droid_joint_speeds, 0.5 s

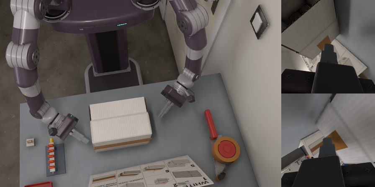R joints 18 64 40 64 -74 -62 -140, 551 -149 69, 58 70 -41, -56 71 42, 0. L joints 25 52 55 65 -79 -64 -127, 499 174 85, 57 -71 -42, 37 68 -64, 0. Torso joints 799. Base. Camera 895 4 1205, -41 9 -91, 18 98 1

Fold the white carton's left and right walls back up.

[0.00, 0.00, 0.00, 0.00, 0.00, 0.00, 0.00, 1.00, -0.09, 0.48, -0.24, -0.57, -0.10, -0.09, -0.30, 1.00, 0.000, 0.000, 0.000, 0.000]
